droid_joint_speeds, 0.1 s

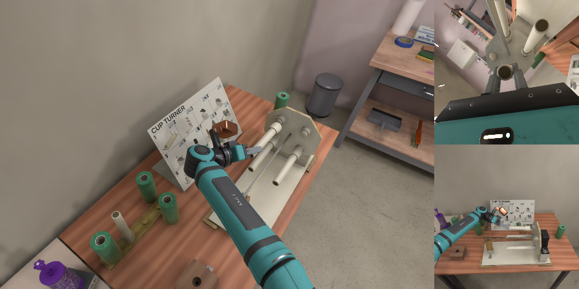R joints 44 9 91 -71 85 44, 416 -633 250, -63 -70 -33, 61 -19 -77, 26. Base. Camera 373 -38 948, 19 -63 -76, -95 -31 2

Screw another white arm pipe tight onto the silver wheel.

[0.02, -0.02, 0.02, 0.00, -0.02, -0.01, 1.00, 0.000, 0.000, 0.00]
